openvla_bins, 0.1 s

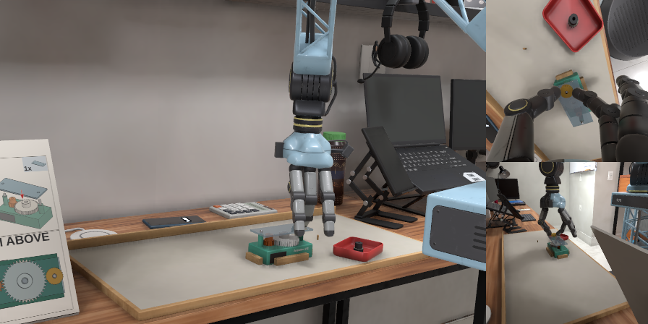R 122 110 1335, -5 98 17, 17 17 -97, 20, tips 0 -23 176, 30 97 176, 0 20 177, -30 99 175. Base. Camera 422, 5 -99 -16

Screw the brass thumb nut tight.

128 128 128 129 116 126 10 128 124 129 128 128 128 128 133 130 128 128 128 128 128 128
